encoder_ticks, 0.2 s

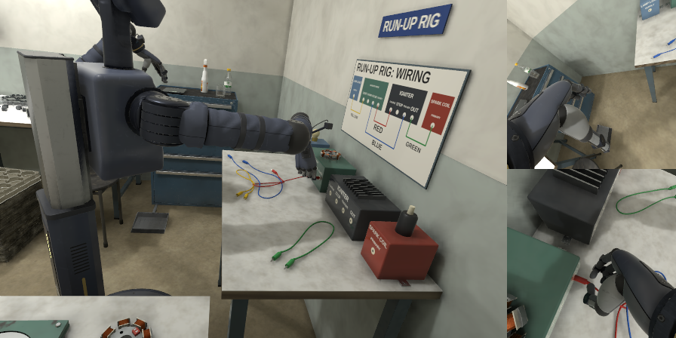R joints 83 28 -88 66 -113 95 -4, 676 -248 59, 51 12 -85, -55 -72 -43, 3, tips 17 33 106, 19 58 109, 7 45 62, -10 43 56, -22 41 51. L joints -45 80 90 113 92 -98 13, 366 489 317, 0 0 -100, -100 0 0, 96, tips 15 12 123, 21 -106 124, 4 -106 125, -13 -107 122, -28 -104 102. Torso joints 672. Base. Camera -233 -835 494, 65 66 -38, 74 -67 11
2995,2366,1045,2801,761,3131,1999,3,17,33,106,19,58,109,7,45,62,-10,43,56,-22,41,51,1535,2959,3072,3331,3093,936,2195,96,15,12,123,21,-106,124,4,-106,125,-13,-107,122,-28,-104,102,672,0,0,2048

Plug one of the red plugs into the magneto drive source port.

3014,2386,1052,2897,773,3179,2053,12,17,27,107,18,66,108,7,43,68,-10,41,60,-21,39,54,1534,2959,3072,3330,3092,937,2195,96,15,12,123,21,-106,124,4,-106,125,-13,-107,122,-28,-104,102,672,0,0,2048
